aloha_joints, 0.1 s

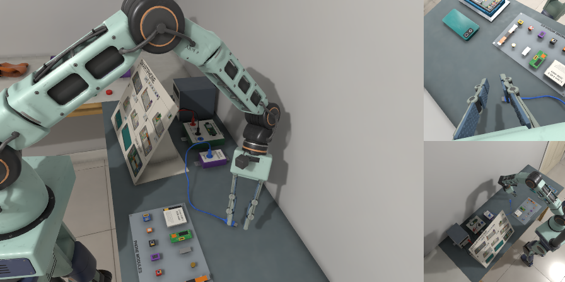R joints -18 51 -3 86 -22 64 -38, 521 35 89, -19 -44 -88, -92 40 0, 30. Torso joints 438. Base. Camera 331 -427 702, 16 78 -60, 99 -14 8
[-0.320, 0.887, -0.053, 1.493, -0.380, 1.125, -0.656, 0.22, 0.438, 0.000, 0.000, 0.000]

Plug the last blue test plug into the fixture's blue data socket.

[-0.455, 0.914, -0.110, 1.571, -0.584, 1.065, -0.698, 0.22, 0.438, 0.000, 0.000, 0.000]
